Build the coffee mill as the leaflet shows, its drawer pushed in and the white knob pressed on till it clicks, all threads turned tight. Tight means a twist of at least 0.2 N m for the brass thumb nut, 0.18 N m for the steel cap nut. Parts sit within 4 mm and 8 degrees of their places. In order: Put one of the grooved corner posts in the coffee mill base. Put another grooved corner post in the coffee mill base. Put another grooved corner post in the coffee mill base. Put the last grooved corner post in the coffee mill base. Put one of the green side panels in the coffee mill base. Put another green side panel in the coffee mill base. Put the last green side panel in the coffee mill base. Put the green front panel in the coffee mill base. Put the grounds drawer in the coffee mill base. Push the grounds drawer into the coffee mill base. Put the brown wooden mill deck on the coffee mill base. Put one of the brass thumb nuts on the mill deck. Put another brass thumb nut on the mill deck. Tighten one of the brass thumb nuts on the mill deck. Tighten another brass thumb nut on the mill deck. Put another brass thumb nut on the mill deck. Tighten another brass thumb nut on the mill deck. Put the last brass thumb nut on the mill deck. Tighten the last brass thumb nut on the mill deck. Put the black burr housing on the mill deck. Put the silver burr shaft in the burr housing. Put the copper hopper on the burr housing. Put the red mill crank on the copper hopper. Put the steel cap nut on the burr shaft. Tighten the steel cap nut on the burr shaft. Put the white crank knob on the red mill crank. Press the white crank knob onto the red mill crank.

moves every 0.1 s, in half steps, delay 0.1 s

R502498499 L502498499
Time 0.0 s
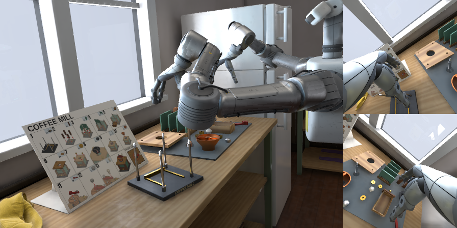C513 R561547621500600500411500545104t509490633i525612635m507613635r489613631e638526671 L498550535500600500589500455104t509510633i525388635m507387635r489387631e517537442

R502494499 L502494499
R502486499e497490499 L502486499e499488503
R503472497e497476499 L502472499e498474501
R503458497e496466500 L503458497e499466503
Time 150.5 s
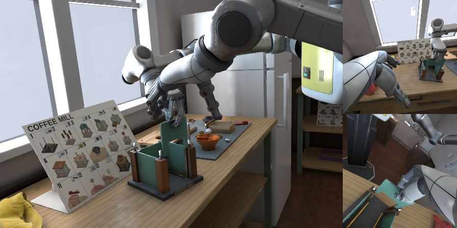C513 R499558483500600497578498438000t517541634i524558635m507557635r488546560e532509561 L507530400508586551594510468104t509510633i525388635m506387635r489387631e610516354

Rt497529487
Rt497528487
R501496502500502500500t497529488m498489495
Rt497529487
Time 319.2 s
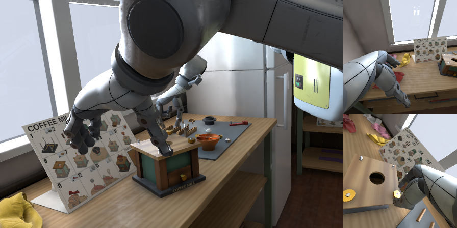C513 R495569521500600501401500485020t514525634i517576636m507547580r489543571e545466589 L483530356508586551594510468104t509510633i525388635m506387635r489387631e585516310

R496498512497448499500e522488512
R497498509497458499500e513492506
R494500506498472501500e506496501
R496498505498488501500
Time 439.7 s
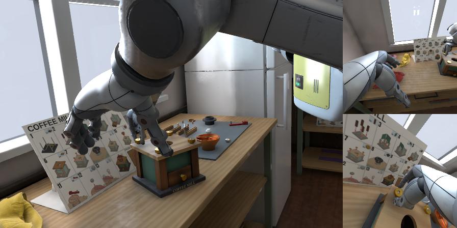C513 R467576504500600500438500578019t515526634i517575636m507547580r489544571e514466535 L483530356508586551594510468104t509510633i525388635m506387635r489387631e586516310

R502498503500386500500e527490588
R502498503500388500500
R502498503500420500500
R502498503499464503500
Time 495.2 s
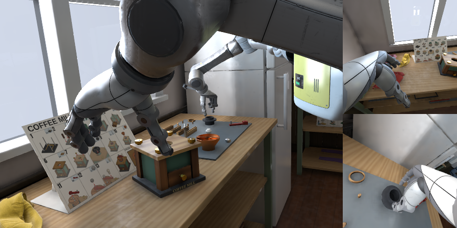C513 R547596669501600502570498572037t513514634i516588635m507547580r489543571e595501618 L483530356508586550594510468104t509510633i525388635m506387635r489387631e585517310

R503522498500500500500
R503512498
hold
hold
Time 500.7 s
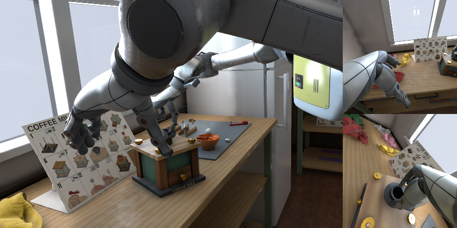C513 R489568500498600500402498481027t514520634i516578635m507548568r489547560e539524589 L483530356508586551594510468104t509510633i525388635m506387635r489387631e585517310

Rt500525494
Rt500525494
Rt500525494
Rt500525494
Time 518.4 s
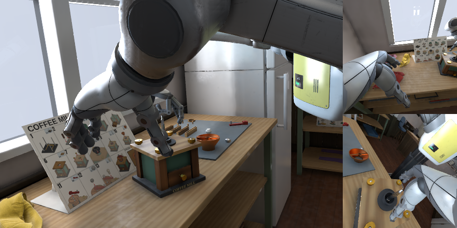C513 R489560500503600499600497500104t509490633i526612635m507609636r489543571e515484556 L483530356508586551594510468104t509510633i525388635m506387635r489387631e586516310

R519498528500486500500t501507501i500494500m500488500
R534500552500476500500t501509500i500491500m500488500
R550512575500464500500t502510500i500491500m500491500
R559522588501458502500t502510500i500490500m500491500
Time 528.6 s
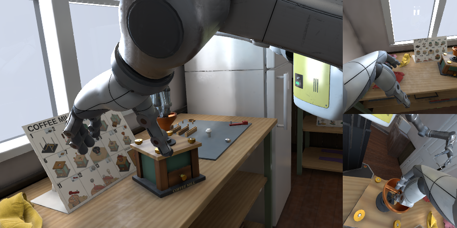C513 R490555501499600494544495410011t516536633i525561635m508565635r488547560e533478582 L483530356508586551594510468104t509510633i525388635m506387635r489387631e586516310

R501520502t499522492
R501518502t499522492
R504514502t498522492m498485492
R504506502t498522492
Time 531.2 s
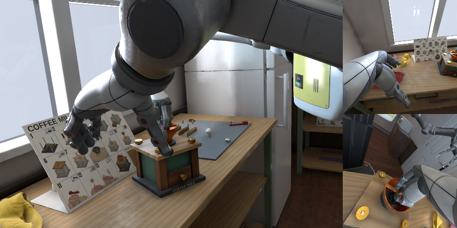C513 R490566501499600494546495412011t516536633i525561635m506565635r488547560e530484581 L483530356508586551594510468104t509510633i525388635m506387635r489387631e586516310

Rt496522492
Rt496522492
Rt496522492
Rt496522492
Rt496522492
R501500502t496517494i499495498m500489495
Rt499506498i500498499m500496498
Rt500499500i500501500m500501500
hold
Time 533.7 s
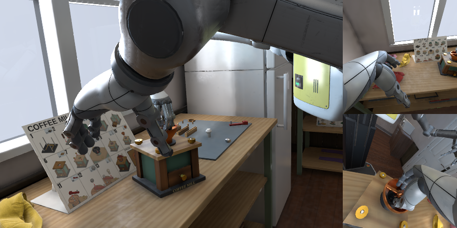C513 R490564501499600494548495413037t514524634i526577635m507577635r489544571e530483581 L483530356508586551594510468104t509510633i525388635m506387635r489387631e586516310

R514408517500490500500
R534442547500476500500
R554490577500462500500
R562520593500456500500
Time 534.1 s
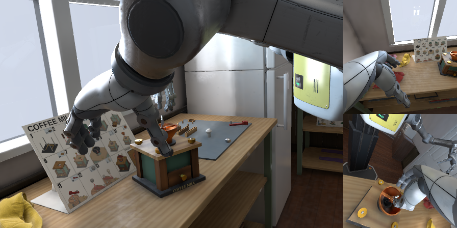C513 R493548505499600494556496417037t514524634i526577635m507577635r489544571e535475584 L483530356508586551594510468104t509510633i525388635m506387635r489387631e586516310

R563530595502454499500e530506530
R565532594502452499500e528506527
R564532592502452499500e531504528
R565534594503452498500
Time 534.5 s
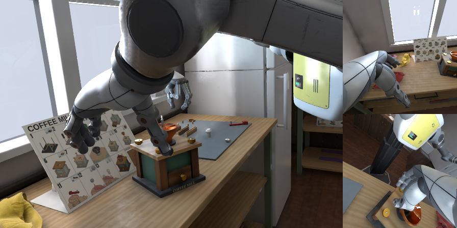C513 R506553525500600494580496440037t514524634i526577635m507577635r489544571e544476592 L483530356508586551594510468104t509510633i525388635m506387635r489387631e586516310

R564534592503452498500
R564534592503452498500
R565534594502454499500
R565532594503454501500
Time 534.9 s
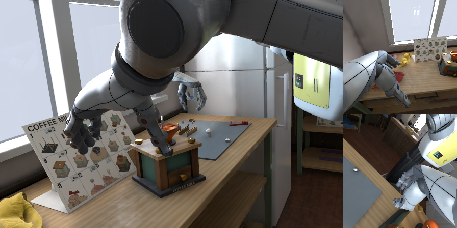C513 R519560544502600496596497472037t514524634i526577635m507577635r489544571e552478599 L483530356508586551594510468104t509510633i525388635m506387635r489387631e586516310

R567532593503452501500
R567532593503452498500
R567532593503452498500e548496521
R567532593503452501500
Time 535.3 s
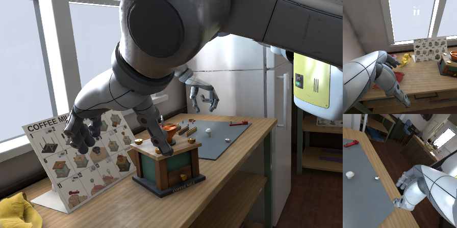C513 R533567564502600497600498506037t514524634i526577635m507577635r489544571e564478606 L483530356508586551594510468104t509510633i525388635m506387635r489387631e585516310

R564532592503454501500
R566532591502454499500
R567532593502452499500
R567532593501452502500
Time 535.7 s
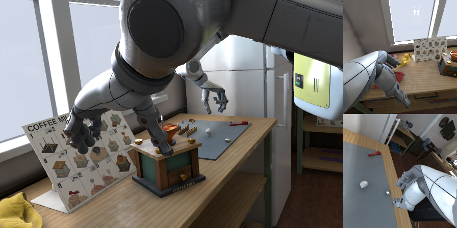C513 R546574584502600498592498539037t514524634i526577635m507577635r489544571e578477611 L483530356508586551594510468104t509510633i525388635m506387635r489387631e585516310

R566532591501454502500
R567532593503452501500
R566532591503452501500
R567532593500454500500
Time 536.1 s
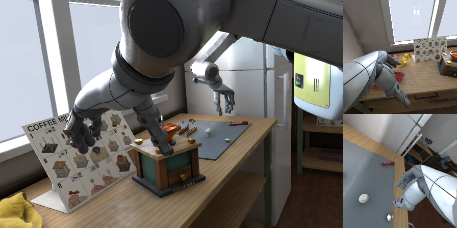C513 R559581603502600499573499568037t514524634i526577635m507577635r489544571e597477614 L483530356508586551594510468104t509510633i525388635m506387635r489387631e585516310

R567532593500454500500e592494494
R567532593501452502500
R566532591501452502500
R568530591501452502500
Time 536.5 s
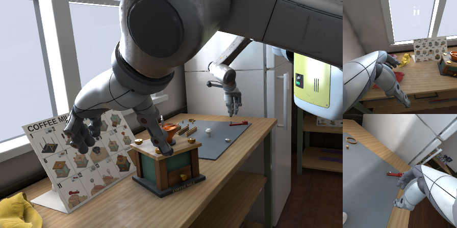C513 R572588623501600499545500589037t514524634i526577635m507577635r489544571e617475612 L483530356508586551594510468104t509510633i525388635m506387635r489387631e585516310

R567530593501452502500e539478483
R567530593502454503500
R564528589502456503500e498482494
R556524573501462502500e490490499
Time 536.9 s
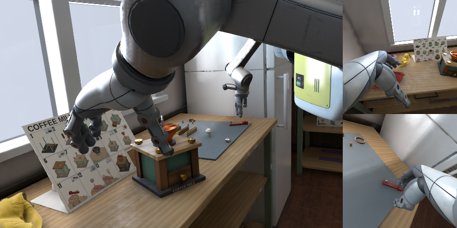C513 R586595643500600499512501599037t514524634i526577635m507577635r489544571e627471609 L483530356508586551594510468104t509510633i525388635m506387635r489387631e585516310

R544518555500470500500
R526508531502484499500
R511502509502494499500
hold
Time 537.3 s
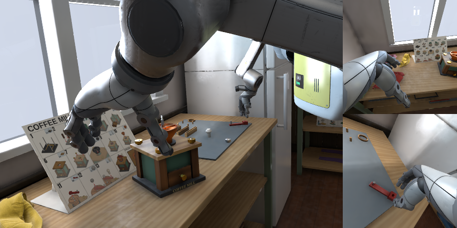C513 R594599655500600499491501600037t514524634i526577635m507577635r489544571e625470609 L483530356508586550594510468104t509510633i525388635m506387635r489387631e585516310

R502498499
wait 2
R502500499
R499500498
hold
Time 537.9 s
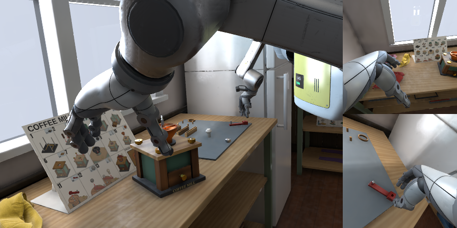C513 R594599655500600500490500600037t514524634i526577635m507577635r489544571e625470609 L483530356508586550594510468104t509510633i525388635m506387635r489387631e585516310

hold
hold
R502510499
R501522497
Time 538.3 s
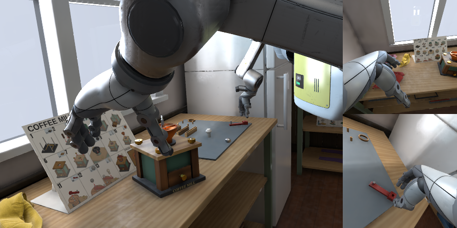C513 R594600655500600500490500600037t514524634i526577635m507577635r489544571e624470609 L483530356508586550594510468104t509510633i525388635m506387635r489387631e585516310

R501532497501502502500e455518516
R501538497e442522517
R501536497e442522514
R501528497
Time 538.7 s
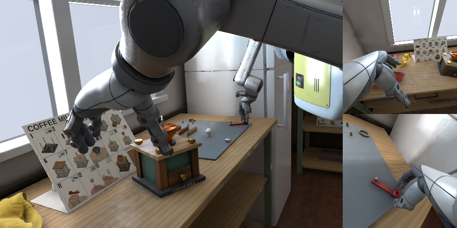C513 R594607654500600500491500600037t514524634i526577635m507577635r489544571e616474612 L483530356508586550594510468104t509510633i525388635m506387635r489387631e585516310

R503514498
hold
Rt500501500m500499500
Rt500509499i500496500m500495499r500500498
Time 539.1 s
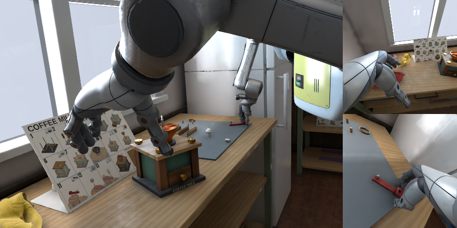C513 R594610654500600500491500600037t514524634i526577635m507577635r489544571e611476614 L483530356508586551594510468104t509510633i525388635m506387635r489387631e585516310

R500500500t501517497i499492499m500492498r500500497
R500498500t501518496i499491498m500492497r500500497
R502496499t499492501i500503500m500505501r500500502
Rt498487502i501507501m500507502
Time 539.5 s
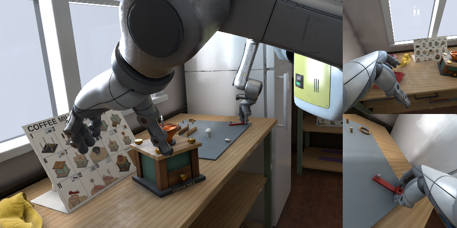C513 R594610654500600500491500600020t516535632i525571634m507572634r489544568e611476614 L483530356508586550594510468104t509510633i525388635m506387635r489387631e585516310

Rt498487502i501507501m500507502
Rt499496501i500502501m500502501
Rt500501500m500499500
Rt501505500i500497500m500497500
Rt501506500i500494500m500494500
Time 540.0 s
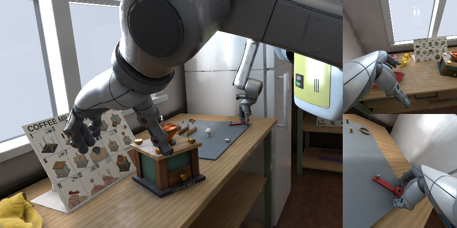C513 R594609654500600500491500600039t514523634i526578636m507578636r489544571e611476614 L483530356508586550594510468104t509510633i525388635m506387635r489387631e585516310

Rt501505500i500493499m500494499
Rt501504500i500493500m500494500
Rt501504500i500494500m500494500
Rt501504500i500495500m500495500
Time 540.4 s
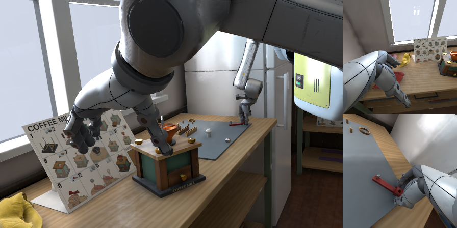C513 R594609654500600500491500600026t515529634i526571636m507571635r489544571e611476614 L483530356508586550594510468104t509510633i525388635m506387635r489387631e585516310

Rt500501500i500498500m500494500
Rt500506499i499496499m500497499
Rt501516495i499492497m499494496r500500497
Rt503526491i498488495m499490494
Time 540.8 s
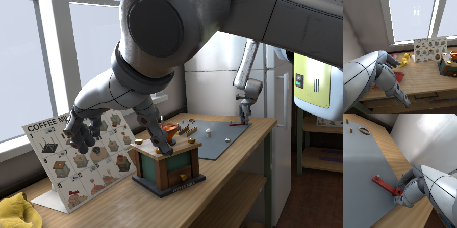C513 R594609654500600500491500600021t515530635i526567636m507567636r489544571e611476613 L483530356508586550594510468104t509510633i525388635m506387635r489387631e585516310

R502492499t503526491i498488496m499489495r500500497
R498470497t502525492i498487496r500500497
R488450489500496500500t502524492r500500497e544464483
R461442473500488500500t502524491m500488495r500500497
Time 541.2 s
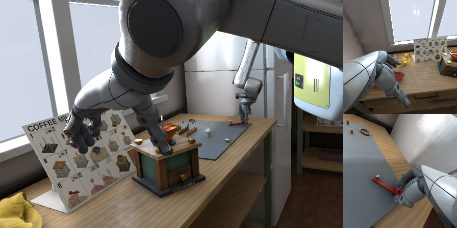C513 R593607654500600500491500600018t516532634i525567635m506567635r489544567e614474613 L483530357508586550594510468104t509510633i525388635m506387635r489387631e585516310

R434444455500482500500t502524491r500501497
R417454447498480501500t502524491r500501497
R413466445498478501500t502524491r500501497
R412470443498476501500t502524492
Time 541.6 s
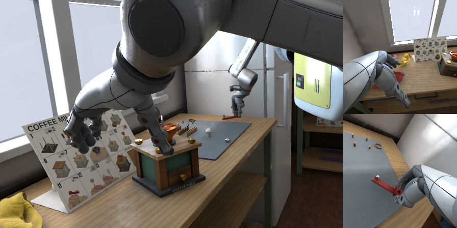C513 R581595646500600500480500598018t516532634i526567635m507567635r489545563e621467609 L483530356508586550594510468104t509510633i525388635m506387635r489387631e585516310

R413468442498476501500t502524492r500501498
R417466440498478501500t502524492
R417466437499478503500t502524492r500501499
R418466435499476503500t502524492e490510507
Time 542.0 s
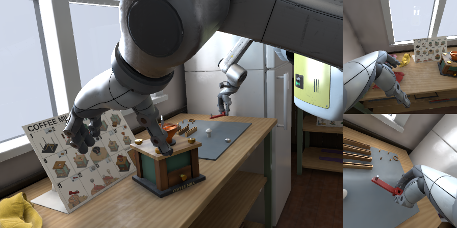C513 R562589633501600500464500593018t516532634i526567635m507567635r489546561e620467609 L483530356508586550594510468104t509510633i525388635m506387635r489387631e585516310

R419466436498476501500t502524492e486514507
R420466434498476501500t502525492m499489496
R424468430500476500500t502525492
R427464426500476500500t502525491
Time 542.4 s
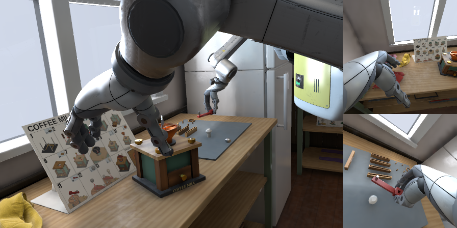C513 R544582619500600500448500585018t516532634i526567635m507567635r489546560e616469610 L483530356508586550594510468104t509510633i525388635m506387635r489387631e585516310

R430464424498476501500t502524491
R432464423498476501500t502524491
R435466421498476501500t501524491m499488495
R437464417498474501500t501524491i498486495
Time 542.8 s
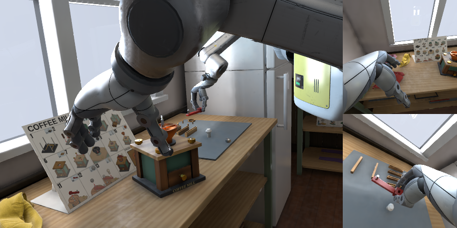C513 R528574603500600500433500575018t516532634i526567636m507567635r489546560e609471612 L483530356508586550594510468104t509510633i525388635m506387635r489387631e585516310

R441464415498474501500t501524491
R446464411498476501500t501524491
R451464408500476500500t501524491
R455464407500476500500t501524492
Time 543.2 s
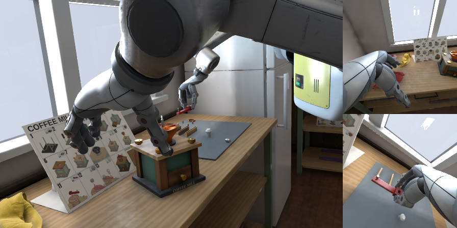C513 R515567584500600500421500561018t516532634i526567635m506567635r489546560e598475613 L483530356508586550594510468104t509510633i525388635m506387635r489387631e585516310

R457466406498476501500t501524492e431510493
R460466404498476501500t501524491
R463464402499476503500t501525491m500489495
R469466403498476501500t501525491
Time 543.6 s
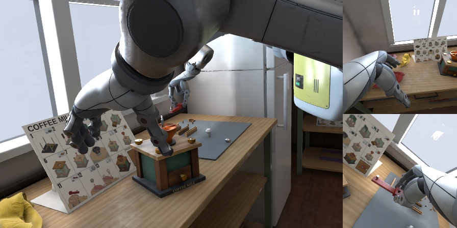C513 R505559564500600500411500546018t516532634i526567635m506567635r489546560e584477612 L483530356508586550594510468104t509510633i525388635m506387635r489387631e585516310

R472466401500476500500t501525492
R472466401500476500500t501524492
R474464400498476501500t501525492
R476466399498476501500t501525492i497487496e419494458
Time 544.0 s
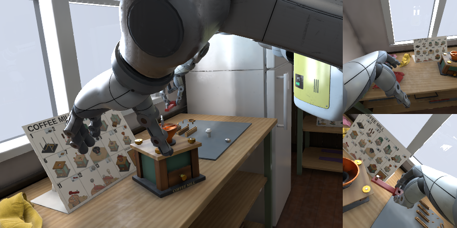C513 R498552542500600501404500529018t516532634i526566635m507567635r489546560e567479607 L483530356508586550594510468104t509510633i525388635m506387635r489387631e585516310

R479468396498476501500t501525492
R480476395500478500500t501525491
R483484396500478500500t501525491
R484492397498476501500t501525491i498487495
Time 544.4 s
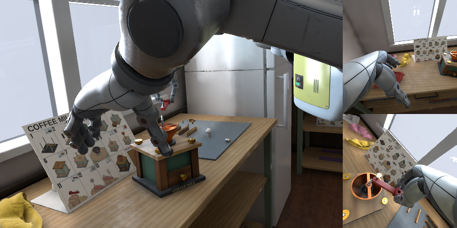C513 R493546520500600501401500512018t516532634i525567636m507567635r489546560e549478597 L483530356508586550594510468104t509510633i525388635m506387635r489387631e585516310

R487502408497478499500t501525491
R493518442497488499500t501525491
R498526475498494501500t501525491
R502518496t501525491
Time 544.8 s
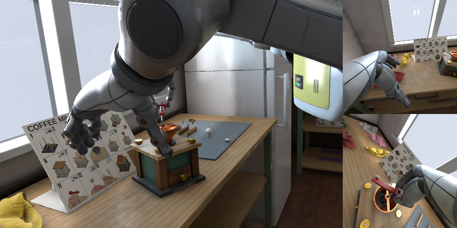C513 R489547501501600501400501498018t516532634i525567635m507567635r489546560e535480585 L483530356508586551594510468104t509510633i525388635m506387635r489387631e585516310

Rt501525491
Rt501525491
Rt501525491
R501500502498500501500t501525491
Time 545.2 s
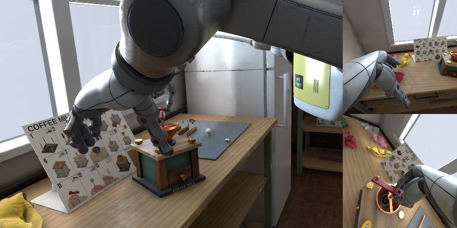C513 R489549500500600500400500497018t516532634i525567635m507567635r489546560e534482585 L483530356508586551594510468104t509510633i525388635m506387635r489387631e586516310

R499502506497496502500t501525491
R500502507495494503500t501525491
R502504506t501525491
R502506503498498501500t501525491
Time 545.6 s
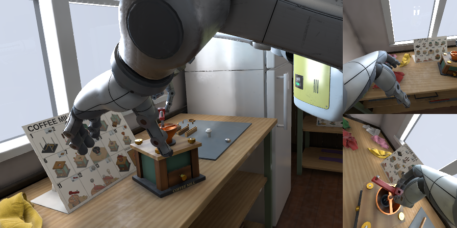C513 R489550500499600498400499494018t516532634i525567635m507567635r489546560e535483587 L483530356508586551594510468104t509510633i525388635m506387635r489387631e585516310

R501504502t501525491
Rt501525491
Rt501525491
Rt501525491
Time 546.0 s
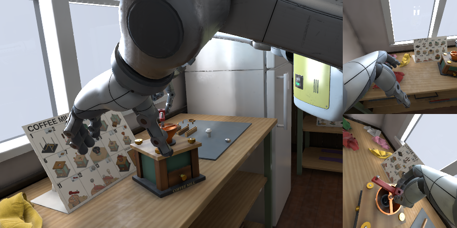C513 R489551500498600498400498493018t516532634i525567635m507567635r489546560e536483587 L483530356508586551594510468104t509510633i525388635m506387635r489387631e585516310

Rt501525491
Rt501525491
Rt500525491
R504498502t500525491
Rt500525491m499489496
Rt500525491
Rt500525491
Rt500525491
